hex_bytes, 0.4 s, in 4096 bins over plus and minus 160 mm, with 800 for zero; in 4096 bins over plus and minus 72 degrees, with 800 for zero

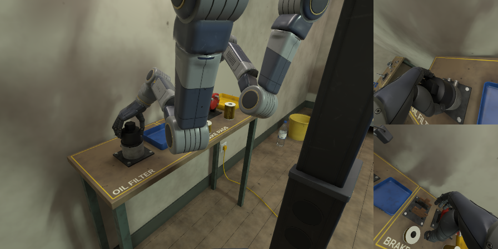R 56 281 933, 0 100 0, -73 0 68, 74, tips 15 2 125, 21 91 126, 4 91 125, -12 92 122, -27 90 109. L -213 392 722, 0 100 0, 99 0 14, 64, tips 13 -10 124, 20 -90 126, 3 -89 125, -12 -83 121, -28 -87 110. Base. Camera 496, 0 44 90, 100 0 0

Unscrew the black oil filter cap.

7F68038038008008003A380080080080080080080080080080080080080080080080D7E67FC8047FF2B37CB7D58FC84A7F97828017F87A780E7FF7E6801800800800800800800
